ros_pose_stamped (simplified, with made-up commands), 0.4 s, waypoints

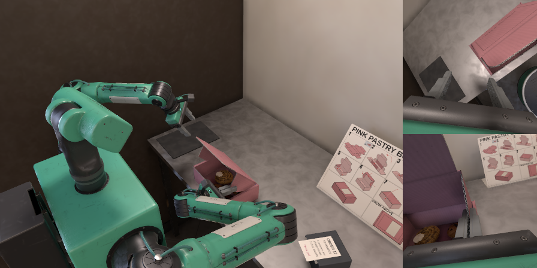R 534 86 121, 98 -5 -18, -6 -100 -2, 2. L 517 347 275, 48 -5 -88, -69 -63 -35, 70. Base. Camera -16 -638 1083, 41 68 -61, 83 -55 -7
right_pose: {position: {x: 0.5335, y: 0.0862, z: 0.1211}, orientation: {x: 0.767, y: -0.027, z: 0.641, w: 0.011}}
right_gripper: {position: 0.0021}
left_pose: {position: {x: 0.5168, y: 0.3473, z: 0.2752}, orientation: {x: -0.873, y: 0.420, z: -0.234, w: 0.087}}
left_gripper: {position: 0.0699}
base: {forward: 0.0000, left: 0.0000, turn_left: 0.000}

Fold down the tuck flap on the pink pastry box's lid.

right_pose: {position: {x: 0.5338, y: 0.0861, z: 0.1208}, orientation: {x: 0.767, y: -0.027, z: 0.642, w: 0.012}}
right_gripper: {position: 0.0004}
left_pose: {position: {x: 0.5362, y: 0.2937, z: 0.2842}, orientation: {x: -0.825, y: 0.538, z: -0.162, w: 0.070}}
